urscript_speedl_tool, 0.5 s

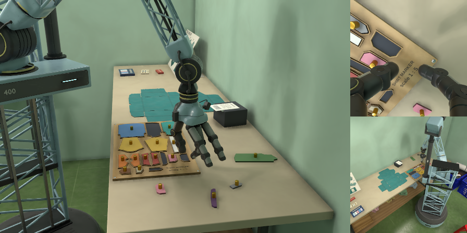R 43 525 1053, 0 100 0, 66 0 -75, 30, tips 0 -28 175, 30 123 158, 0 26 178, -30 123 158. Base. Camera 582, 0 36 93, 100 0 0

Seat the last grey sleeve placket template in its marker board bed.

speedl(in_tool([0.042, 0.245, 0.004, 0.00, 0.00, 0.24]), a=5)
rq_move(205)
set_thumb([0.000, 0.000, 0.000])
set_index([0.000, 0.003, 0.000])
set_middle([0.000, 0.000, 0.000])
set_ring([0.000, 0.002, -0.001])
set_base([0.000, 0.000, 0.000])
